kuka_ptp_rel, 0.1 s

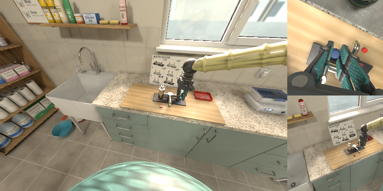R joints 132 37 44 112 -63 -64 51, 686 -171 142, -1 0 -100, -7 100 0, 18. Torso joints 655. Base. Camera 133 13 611, 74 12 -66, 16 -99 0

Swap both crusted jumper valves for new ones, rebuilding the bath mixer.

PTP_REL {A1 0.01, A2 -0.21, A3 0.88, A4 -2.45, A5 1.12, A6 -1.77, A7 -3.37}
GRIP(0.4)
